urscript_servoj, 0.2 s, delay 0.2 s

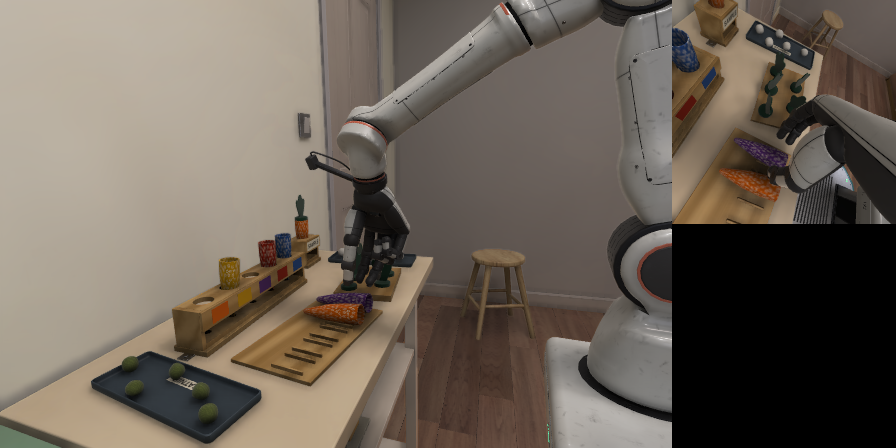R joints 4 2 118 -41 66 88, 535 -85 842, 14 29 -95, -7 -95 -31, 54, tips 21 28 177, 34 104 178, 9 104 178, -14 57 94, -30 55 84. Torso joints 356. Base. Camera 227 621 1103, 44 -88 -19, -90 -44 -4
servoj([0.0737, 0.0401, 2.0528, -0.7223, 1.1605, 1.5293])
rq_move(154)
set_thumb([0.021, 0.028, 0.177])
set_index([0.034, 0.104, 0.178])
set_middle([0.009, 0.104, 0.178])
set_ring([-0.014, 0.057, 0.094])
set_little([-0.030, 0.055, 0.084])
set_torso([0.356])
set_base([0.000, 0.000, 0.0000])

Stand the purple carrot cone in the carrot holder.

servoj([0.0715, 0.0524, 2.0656, -0.7222, 1.1379, 1.5479])
rq_move(170)
set_thumb([0.021, 0.034, 0.177])
set_index([0.034, 0.100, 0.179])
set_middle([0.009, 0.099, 0.178])
set_ring([-0.014, 0.057, 0.093])
set_little([-0.030, 0.055, 0.083])
